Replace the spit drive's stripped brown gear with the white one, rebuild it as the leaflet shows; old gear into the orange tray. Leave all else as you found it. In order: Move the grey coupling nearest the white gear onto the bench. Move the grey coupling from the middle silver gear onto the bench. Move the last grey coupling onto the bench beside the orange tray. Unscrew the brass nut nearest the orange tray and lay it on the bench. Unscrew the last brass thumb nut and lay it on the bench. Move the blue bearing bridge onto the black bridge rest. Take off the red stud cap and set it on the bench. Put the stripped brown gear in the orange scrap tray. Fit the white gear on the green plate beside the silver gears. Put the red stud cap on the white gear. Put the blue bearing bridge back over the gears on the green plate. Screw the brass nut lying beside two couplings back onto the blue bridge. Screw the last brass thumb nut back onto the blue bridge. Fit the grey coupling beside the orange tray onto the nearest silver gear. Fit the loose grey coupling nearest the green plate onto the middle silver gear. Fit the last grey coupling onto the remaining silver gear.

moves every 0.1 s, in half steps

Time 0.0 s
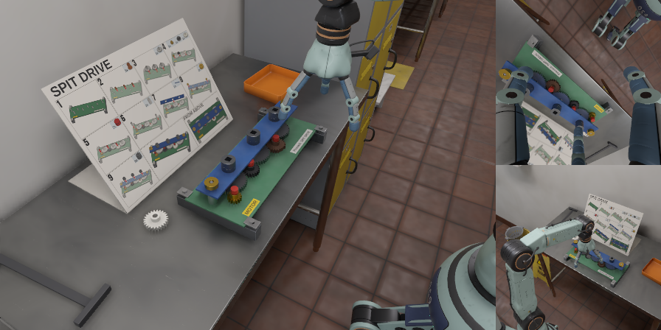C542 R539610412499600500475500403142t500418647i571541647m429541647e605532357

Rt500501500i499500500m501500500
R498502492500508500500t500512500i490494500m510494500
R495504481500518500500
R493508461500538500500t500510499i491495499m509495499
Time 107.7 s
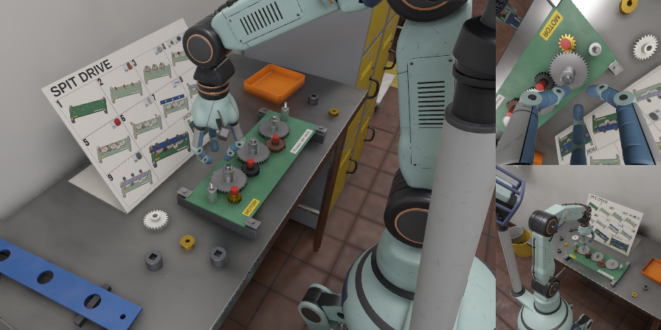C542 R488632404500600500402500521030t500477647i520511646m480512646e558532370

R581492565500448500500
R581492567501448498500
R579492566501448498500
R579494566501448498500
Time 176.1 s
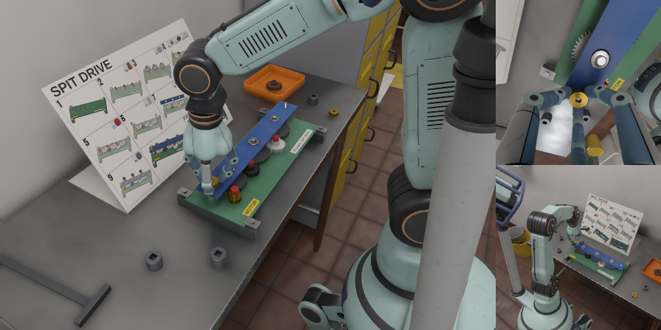C542 R484636384500600500584500446024t500480647i518510647m482510647e558532369

R500500500500594500500t500513494i486493492m516491491
R500500500502614500500i484493492m516489491
R500500500502618500500t500514494i482492491m518488490
R500500500500618500500t500515493i480491489m520487488
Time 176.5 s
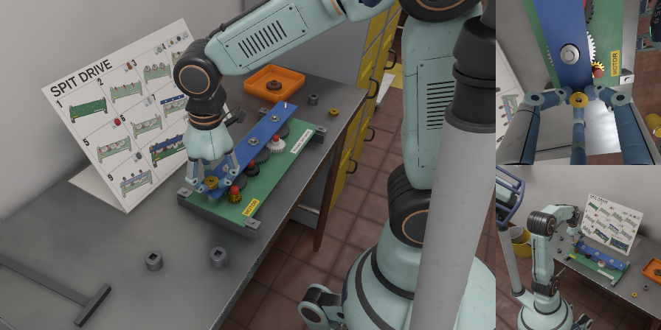C542 R484636384500600500522500403023t500481646i518509646m483510647e558532369

R500500500500620500500t500516492m520486487
R500500500502618500500
R500498500502616500500i479491489
R500498500502618500500
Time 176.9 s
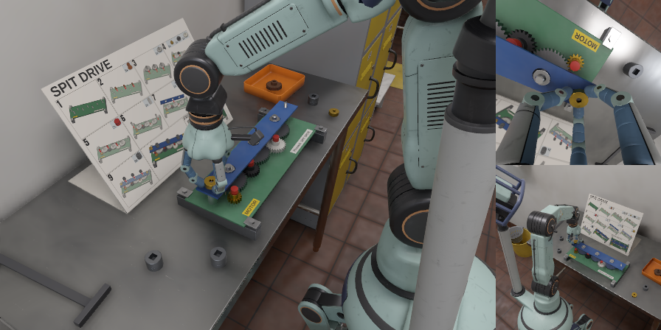C542 R484636384500600500438500422023t500481646i518509646m483510647e558532369

R498500500500618500500
R498500500500618500500
R498498500502618500500
R498498500502618500500i479492489
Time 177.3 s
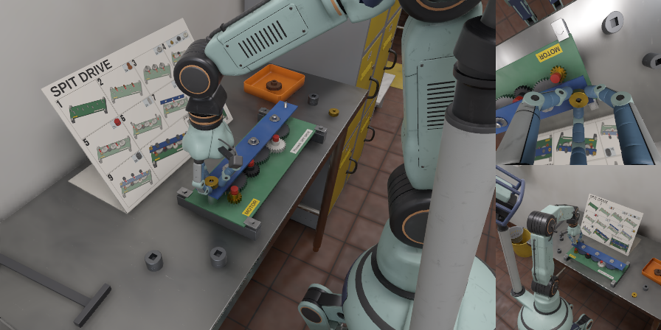C542 R484636384501600500400501499023t500481646i518509646m483510647e558532369

R499500502502618501500
R499498502500618502500
R499498502500620500500
R500500502502618500500
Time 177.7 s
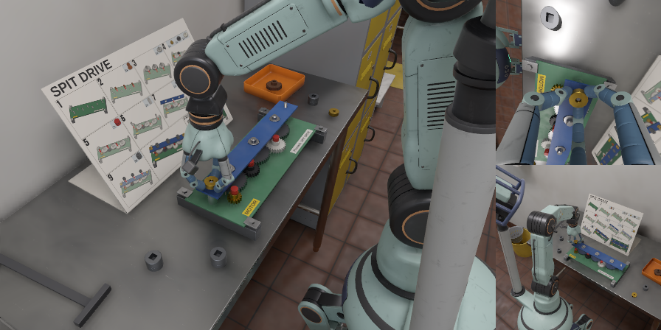C542 R484636384500600500437500578023t500481646i517509646m483509647e558532369

R500500502502616500500i479493489m519486488
R500498502502616500500
R500498502502616500500
R500500502502618501500
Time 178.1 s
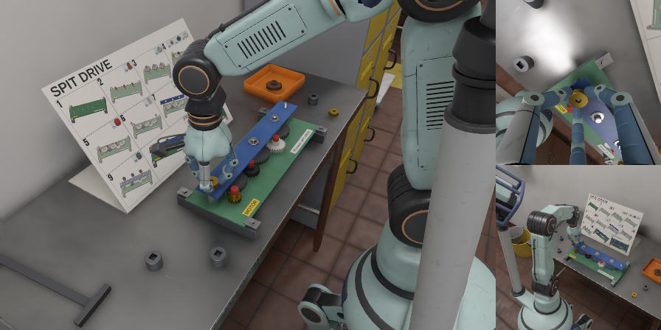C542 R483636384500600500520500598023t500481646i517509646m483509647e558532369

R500500502502618501500
R502498501500620500500
R502498501500612500500t500512494i484494492m516489491
R502500500502568500500t500504499i495498498m506496498
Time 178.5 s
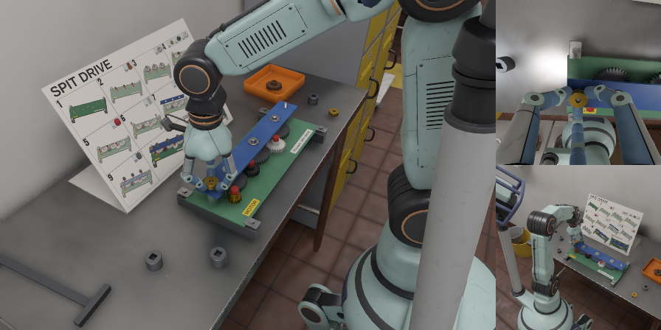C542 R483636384500600500588500548023t500481646i516509646m482509647e558532369

R502498500t500499500i501500500m499501500
Rt500497500i503502500m497502500
R500500500500500500500t500496500i504503500m496502500
Rt500495499i505504500m495504499
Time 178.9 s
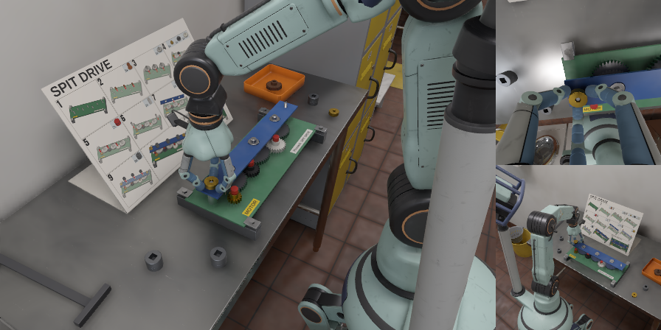C542 R484636384500600500592500538029t500477647i519511646m480510647e558532369

Rt500496500m497503500
Ri502501500
R500500500500492500500
R500500500500450500500
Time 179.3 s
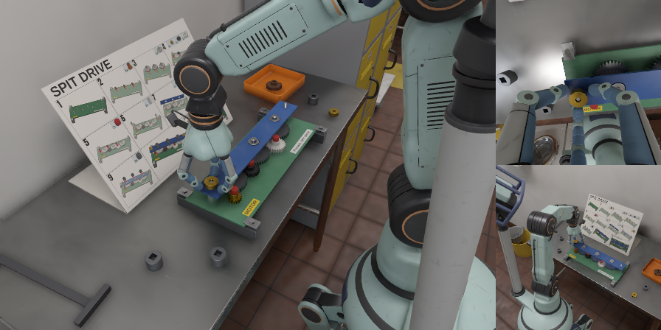C542 R484636384500600500591500541037t500473647i523513646m477513647e558532369

R500500500498406500500
R500500500498386500500
R500500500500384500500
R500500500500382500500
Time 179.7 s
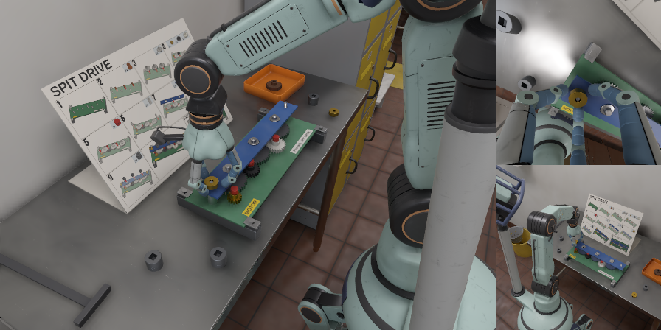C542 R484636384500600500535500594038t500473647i523513646m477513647e558532368

R500500500498384499500
R500500502498382499500
R500500500498382500500
R500500500498382500500
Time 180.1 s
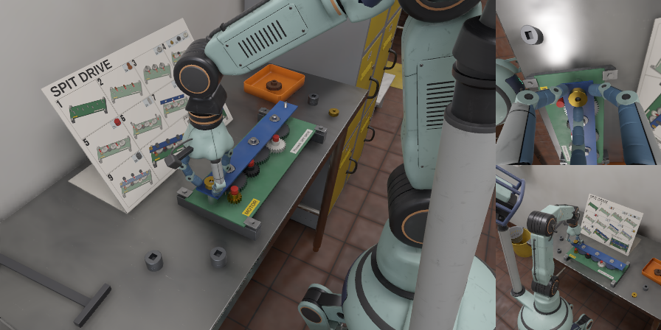C542 R484636384500600500450500587038t500473647i523513646m477513647e558532369

R500500500500382500500
R500500500500382500500
R500500500498382500500
R500500500498382500500
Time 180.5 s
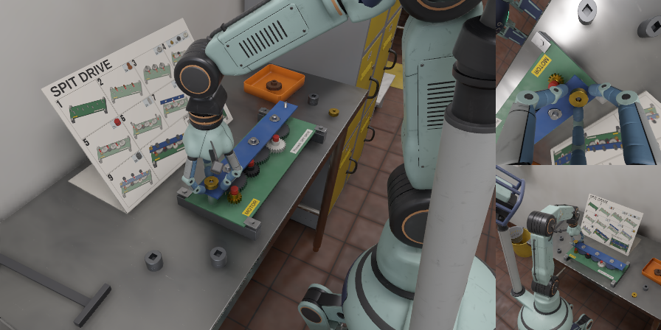C542 R484636384500600500401500516038t500473647i523513646m477513647e558532369

R500500500500382500500
R500500500500382500500
R500500500500382500500
R500500500500384500500
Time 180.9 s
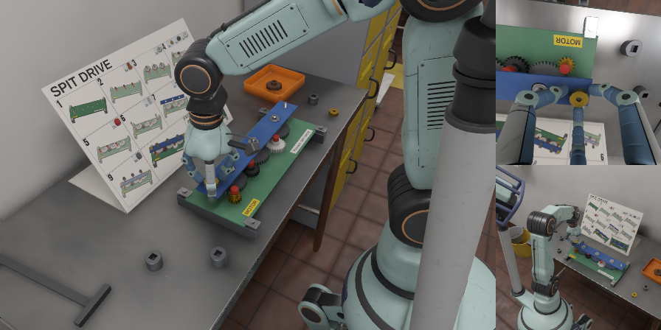C542 R484636384500600500426500433038t500473647i523513646m477513647e558532368

R500500498500384498500
R500500500500384498500
R500500500498382500500
R500500500498380500500
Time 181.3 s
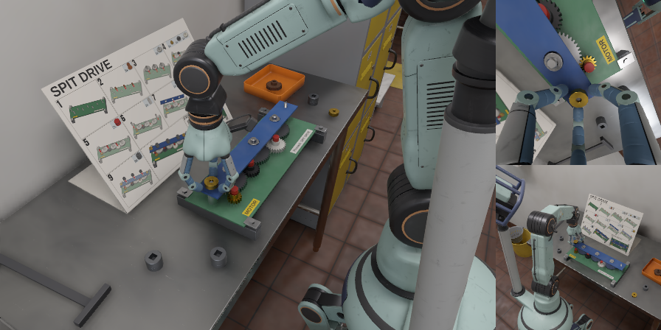C542 R484636384500600500505500400038t500473647i523513646m477513647e558532369

R500500500500382500500t500505500i496498500m505497499
R500500500500382500500
R500500500498392500500t500505500i496498500m505497500
R500500500498430500500t500505500i496498500m504498500
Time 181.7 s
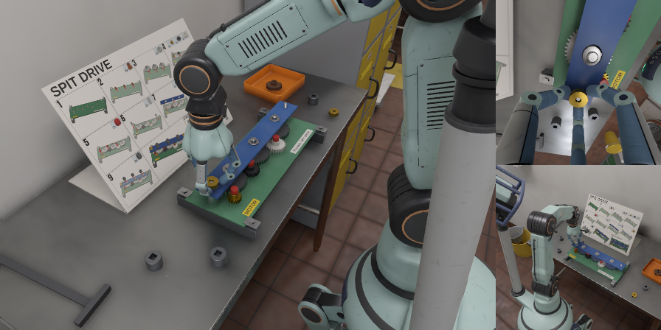C542 R484636384500600500579500439029t500478647i520511646m480511647e558532369

R500500500500474500500t500505500i496498500m500501500
Rt500501500i499500500m502499500
Rt500506497i492495496m510495496
R500500500500510500500t500511494i487492492m516491492
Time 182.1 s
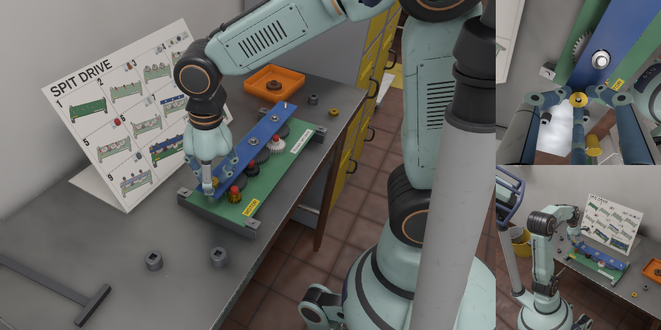C542 R484636384500600500586500448026t500480647i518511647m482510647e558532369

R500500500500550500500i486491492m515491492
R500500500500594500500t500511495i487492493
R500500500502614500500t500512495i486492493m514490492
R500500500502616500500t500513494i483491492m516489491
